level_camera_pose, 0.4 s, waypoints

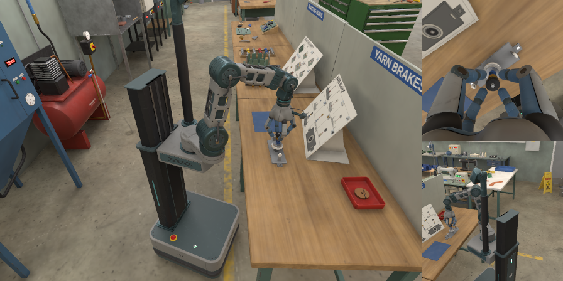R 289 713 970, 0 100 0, -100 0 -6, 41, tips 0 -30 157, 30 0 157, 0 30 157, -30 0 157. Base. Camera 827, -3 61 79, 100 4 0
R572678493500600500400500494041t500500500i500500500m500500500r500500500 B500500500

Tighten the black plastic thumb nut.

R572678492500600500400500495031t500506500i495500500m500495500r504500500
